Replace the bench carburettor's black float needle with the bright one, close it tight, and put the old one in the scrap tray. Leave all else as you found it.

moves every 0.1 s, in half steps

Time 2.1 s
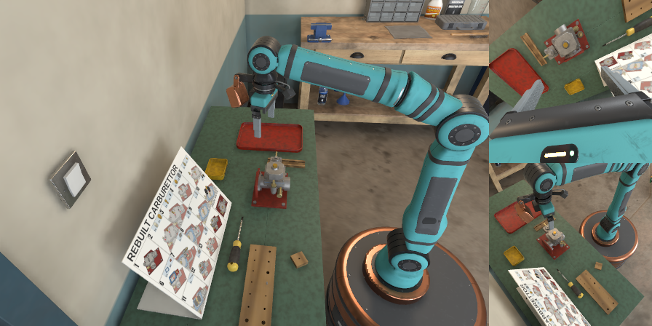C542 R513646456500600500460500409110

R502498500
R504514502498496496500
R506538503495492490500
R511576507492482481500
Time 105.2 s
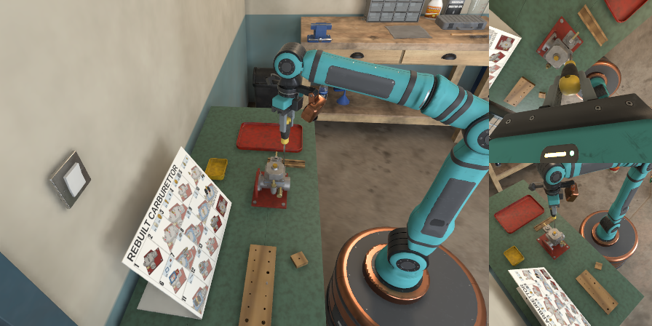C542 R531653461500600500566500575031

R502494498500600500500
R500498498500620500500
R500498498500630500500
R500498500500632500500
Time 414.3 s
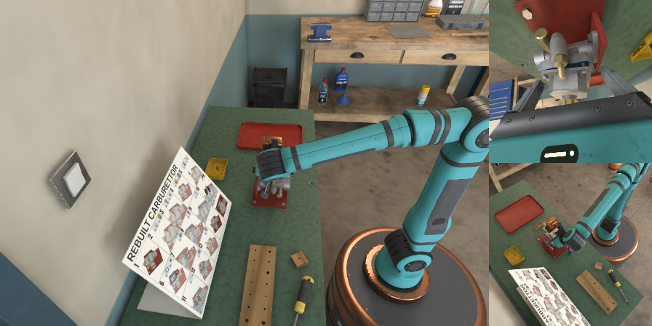C542 R521697453509577564401500513110

hold
hold
hold
hold
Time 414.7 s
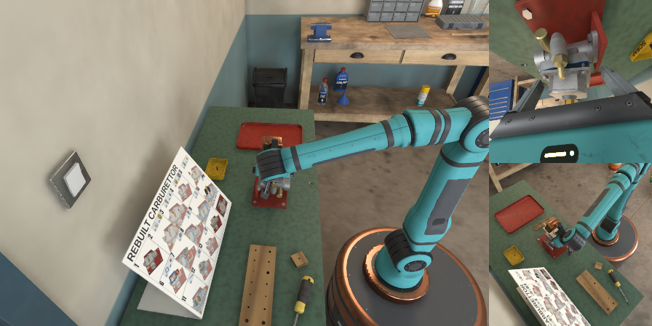C542 R521697453509577564401500513110

hold
hold
hold
hold
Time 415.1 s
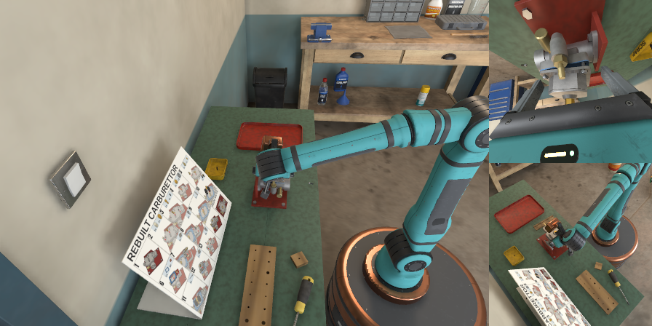C542 R521697453509577564401500513110

hold
hold
hold
hold
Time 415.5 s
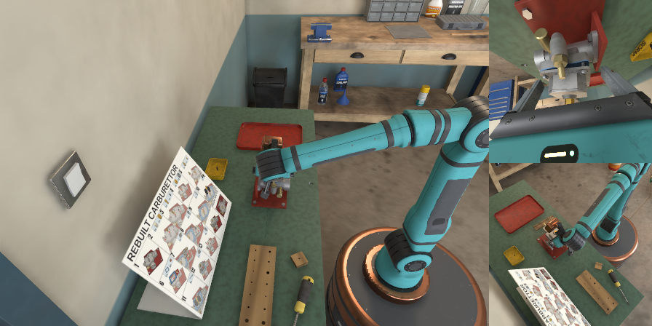C542 R521697453509577564401500513110

hold
hold
hold
hold
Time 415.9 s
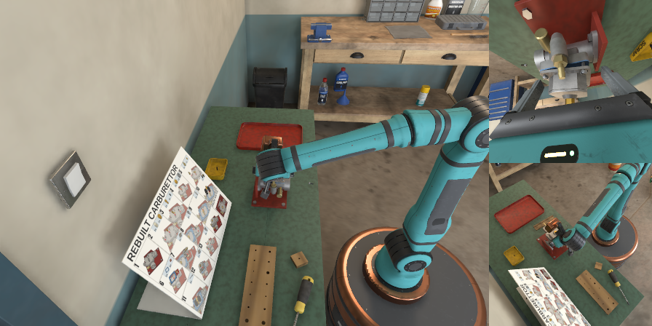C542 R521697453509577564401500513110

hold
hold
hold
hold
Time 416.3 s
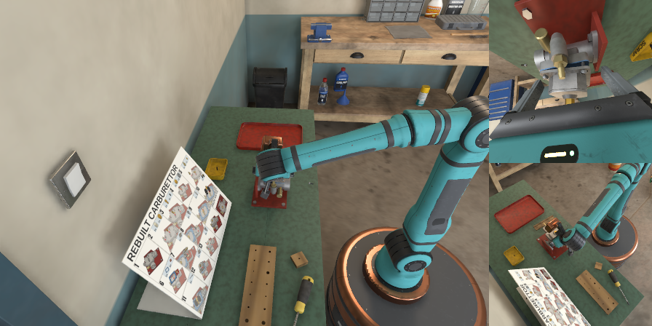C542 R521697453509577564401500513110

hold
hold
hold
hold
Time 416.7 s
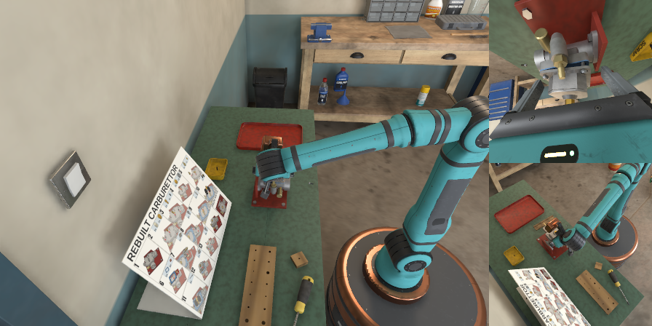C542 R521697453509577564401500513110

hold
hold
hold
hold
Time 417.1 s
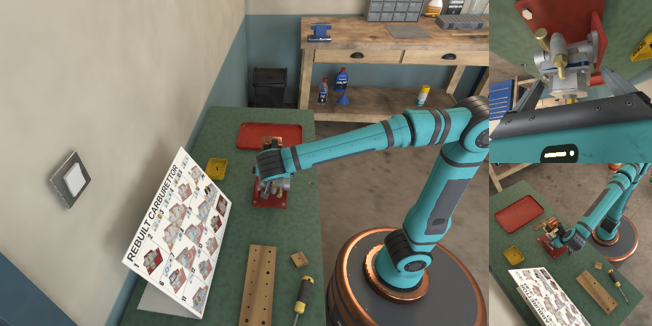C542 R521697453509577564401500513110

hold
hold
hold
hold
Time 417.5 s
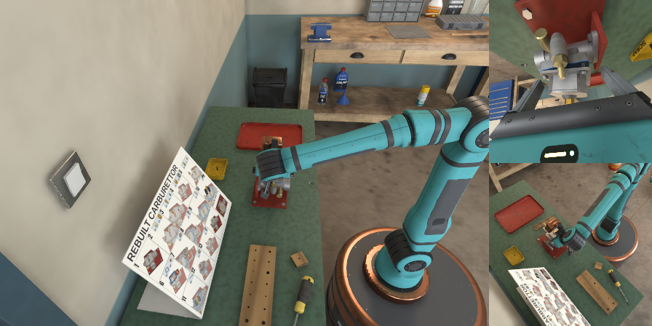C542 R521697453509577564401500513110

hold
hold
hold
hold
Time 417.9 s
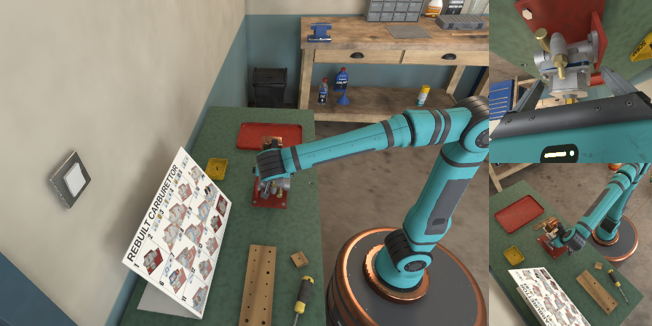C542 R521697453509577564401500513110

hold
hold
hold
hold
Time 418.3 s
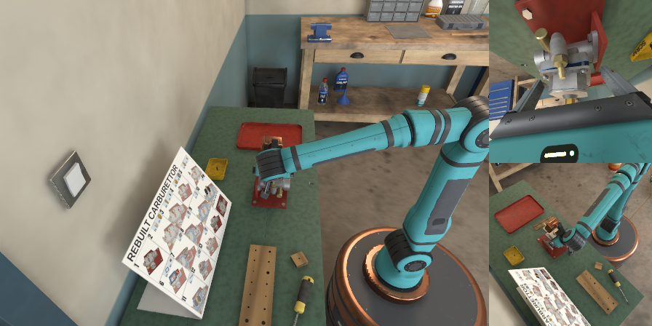C542 R521697453509577564401500513110

hold
hold
hold
hold
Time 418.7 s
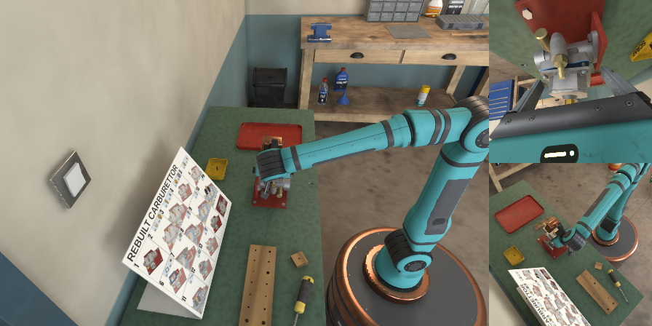C542 R521697453509577564401500513110

hold
hold
hold
hold
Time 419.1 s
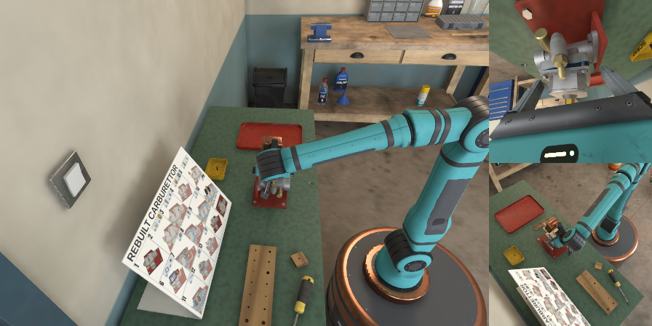C542 R521697453509577564401500513110

hold
hold
hold
hold
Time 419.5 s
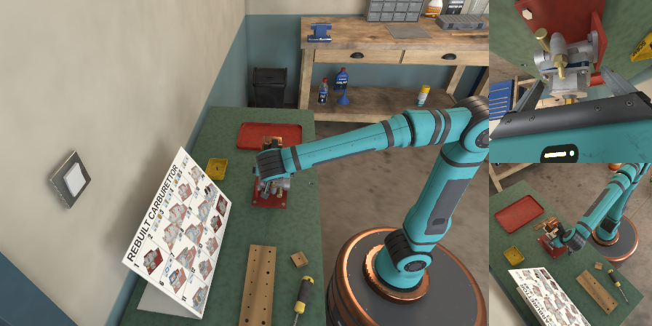C542 R521697453509577564401500513110

hold
hold
hold
hold
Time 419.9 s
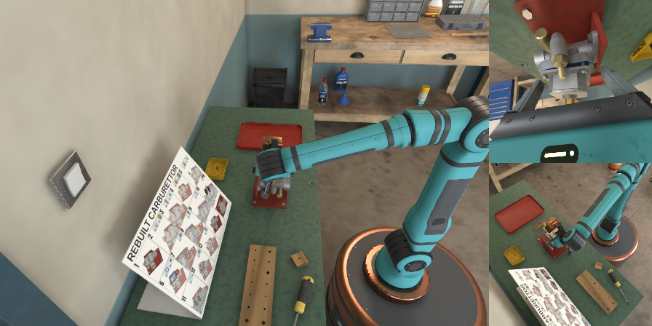C542 R521697453509577564401500513110

hold
hold
hold
hold
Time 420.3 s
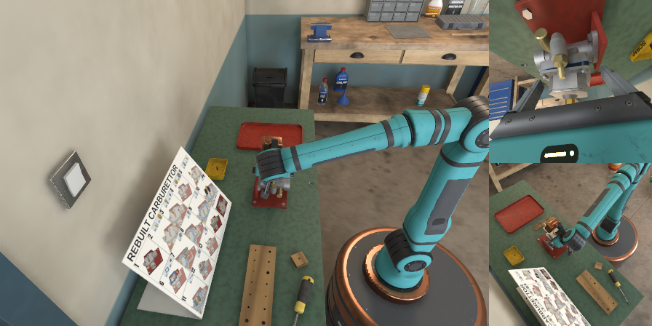C542 R521697453509577564401500513110

hold
hold
hold
hold
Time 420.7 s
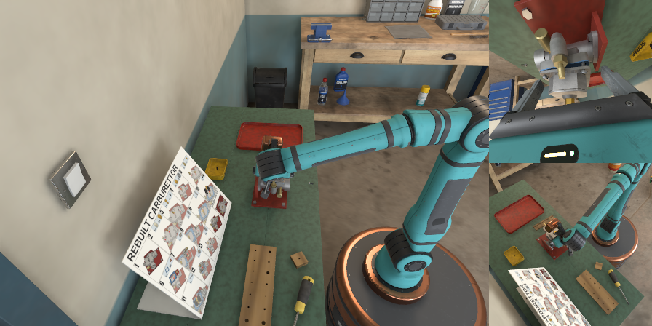C542 R521697453509577564401500513110

hold
hold
hold
hold
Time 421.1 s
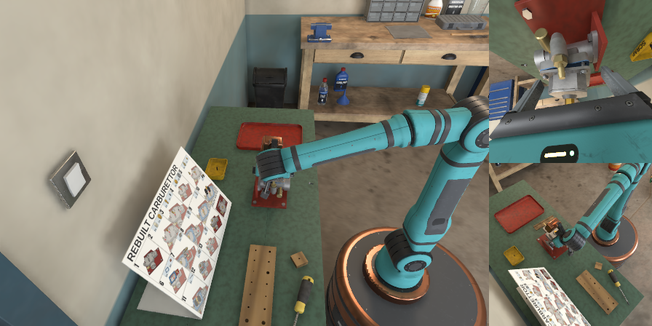C542 R521697453509577564401500513110

hold
hold
hold
hold
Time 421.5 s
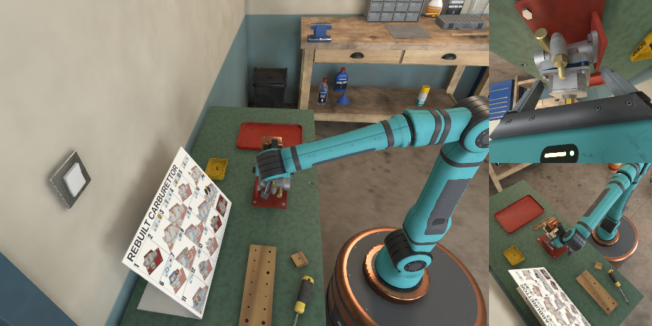C542 R521697453509577564401500513110

hold
hold
hold
R501480492
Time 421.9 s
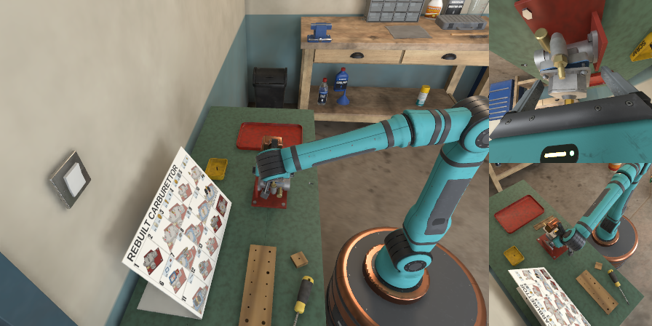C542 R521697453509577564401500513110

R498462484498500500500
R495440476492504501500
R493430473482508504500
R489430473467514508500
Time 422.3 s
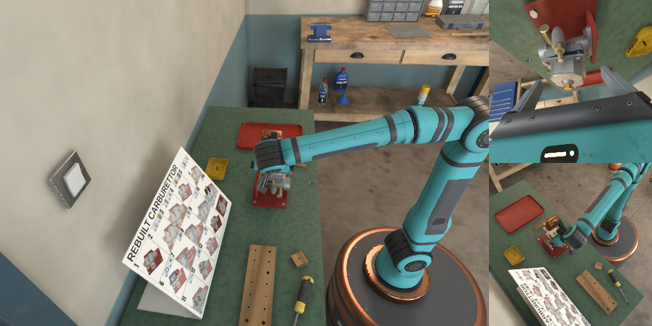C542 R520688448509581558401500516110

R485438473455522513500
R484458478454530517500
R482476480456536519460
R484488482460540522460
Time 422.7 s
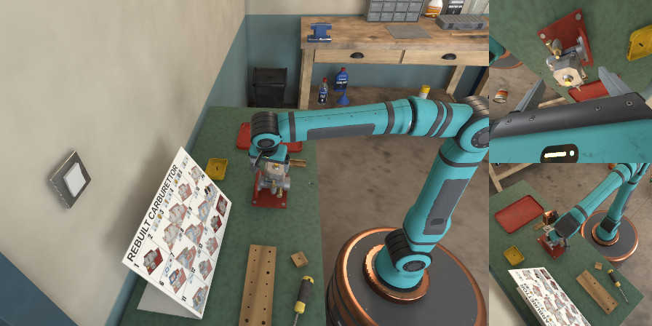C542 R517681444509594533406497534091

R486494485462542524460
R491504491467542528460
R494514497469542527460
R496524500473538529471
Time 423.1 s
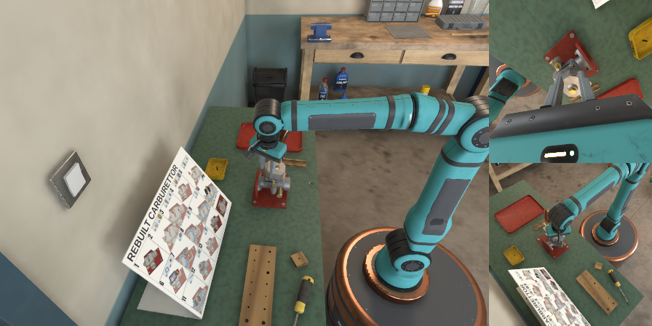C542 R515682443499599512419492558019

R496530502479532526500
R496534502486520520500
R498534502495510513500
R498532502
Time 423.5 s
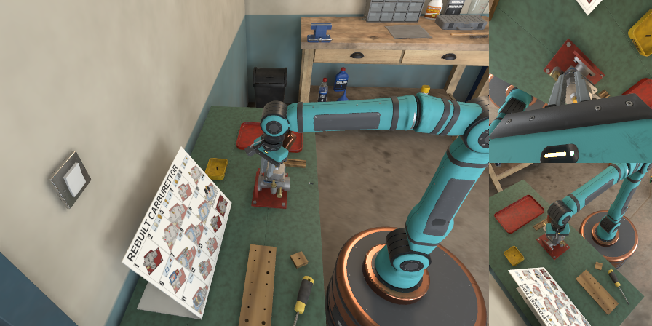C542 R514688443489599505427489568018

R498528500
R500516500
hold
hold
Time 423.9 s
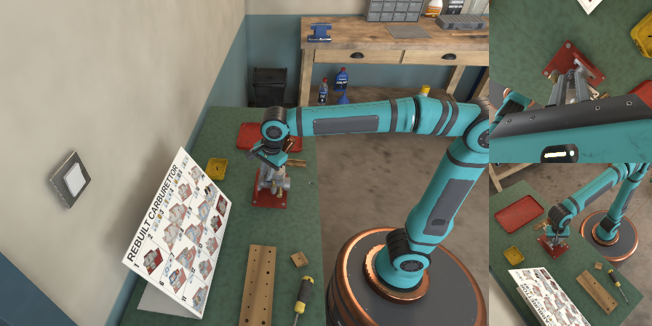C542 R513692443488599505427488568018

hold
hold
hold
hold
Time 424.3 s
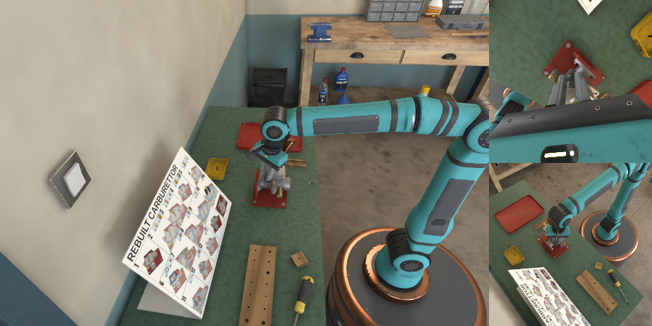C542 R513692443488599505427488568018

hold
hold
hold
hold
